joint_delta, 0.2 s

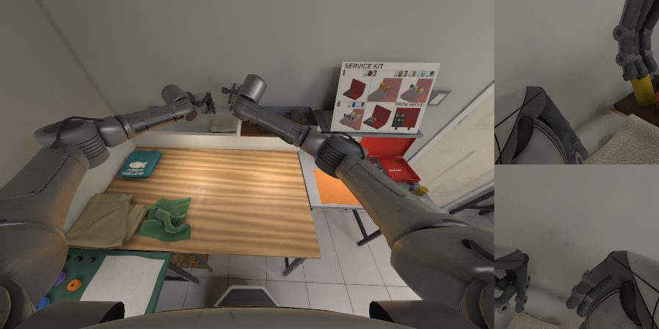R joints 67 18 -53 74 23 -56 74, 847 70 451, 29 37 -88, 95 -1 31, 24, tips 15 30 135, 25 71 136, 6 71 135, -11 72 131. L joints 69 44 -72 69 60 -24 43, 894 171 388, 26 -31 -91, -91 24 -34, 0, tips 22 -48 87, 19 -52 134, 7 -48 80, -11 -43 72. Torso joints 920. Base. Head 0 48. Camera 138 1 836, 66 0 -75, 0 -100 0

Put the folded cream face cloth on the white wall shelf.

R493510503518502494498501t500500500i500500500m500500500 L488490510506463495526500t500500500i500499501m500500500r500500501 B500500500
